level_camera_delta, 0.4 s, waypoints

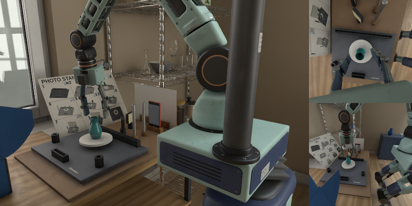R -231 281 918, 5 99 16, 94 1 -35, 76. Base. Camera 1189, 0 26 97, 100 1 0

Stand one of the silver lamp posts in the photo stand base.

R580460551487507505466 B500500500
